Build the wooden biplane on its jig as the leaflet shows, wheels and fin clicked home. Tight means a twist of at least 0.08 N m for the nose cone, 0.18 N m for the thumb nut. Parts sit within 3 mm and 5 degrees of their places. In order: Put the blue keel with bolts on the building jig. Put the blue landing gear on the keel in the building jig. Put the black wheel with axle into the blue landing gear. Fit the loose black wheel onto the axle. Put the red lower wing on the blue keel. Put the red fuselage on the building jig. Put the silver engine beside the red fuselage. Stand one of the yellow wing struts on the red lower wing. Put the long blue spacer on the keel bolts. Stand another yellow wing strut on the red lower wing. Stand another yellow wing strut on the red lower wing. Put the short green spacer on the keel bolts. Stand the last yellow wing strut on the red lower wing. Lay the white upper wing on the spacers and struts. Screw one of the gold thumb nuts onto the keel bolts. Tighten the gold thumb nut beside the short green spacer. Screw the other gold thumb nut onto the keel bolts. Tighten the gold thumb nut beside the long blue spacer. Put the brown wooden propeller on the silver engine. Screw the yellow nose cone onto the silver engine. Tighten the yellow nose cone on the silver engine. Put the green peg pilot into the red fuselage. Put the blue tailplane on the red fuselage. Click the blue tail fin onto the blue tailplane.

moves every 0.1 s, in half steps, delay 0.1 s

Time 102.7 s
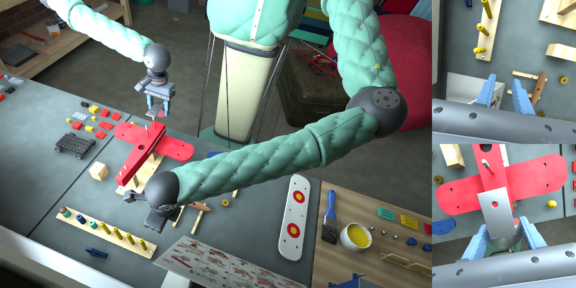C552 R458669423495599487406500535056e360600504 L471680320489599505535499594030e596586355

L438512448493500483500
L459508466495500489500
L485502485
hold
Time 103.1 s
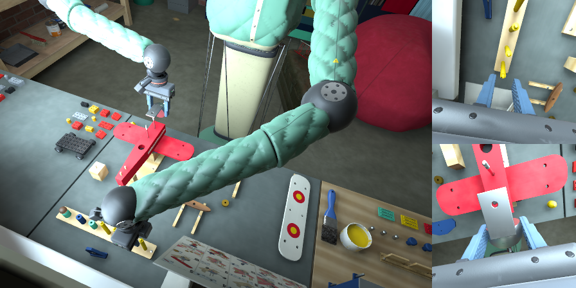C552 R458669423495599487406500535056e360601504 L458682310500600501534499594030e571587358

L507498501498500501500
hold
hold
hold
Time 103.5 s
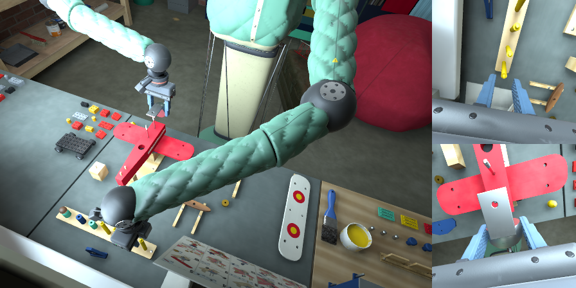C552 R458669423495599487406500535056e360601504 L459682310500600500535500594030e570587358

hold
L506498499
hold
hold
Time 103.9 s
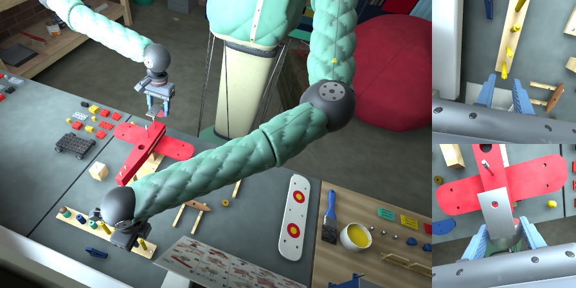C552 R458669423495599487406500535056e360601504 L459683310500600500535500594030e570587358

hold
hold
R502502499
R501506497
R504508498
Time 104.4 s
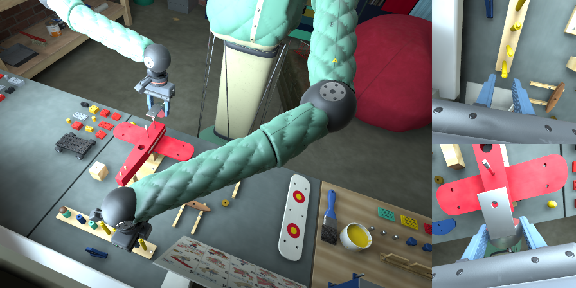C552 R458669423495599487406500535056e360601504 L459683310500600500535500594030e570587358

R504508500
R503508503
R502506504
hold
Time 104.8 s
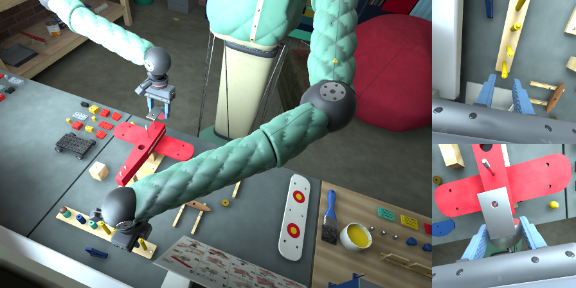C552 R458672423495599487406500535056e360602504 L459683310500600500535500594030e570587358

R503500501
hold
hold
R503496501
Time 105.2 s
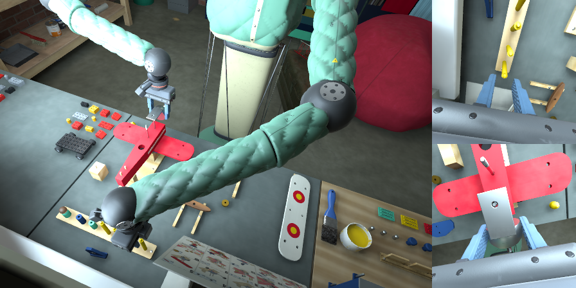C552 R458672423495599487406500535056e360602504 L459683310500600500535500594030e570587358

hold
R505496502
R505496502
hold
R503496501
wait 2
R503518501 L502518504
R503540501 L502540504
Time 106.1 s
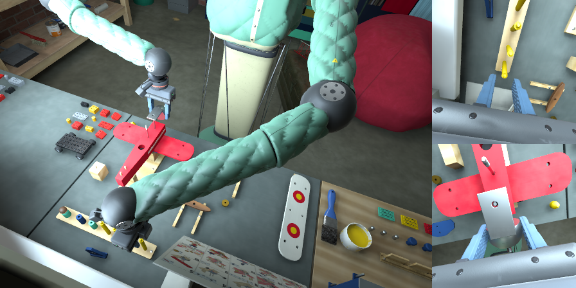C552 R458672423495599487406500535056e361602504 L459683310500600500535500594030e570587358

R503554501 L502556505
R503552501 L501552502
R503544503 L503544503
R503532501 L504528500
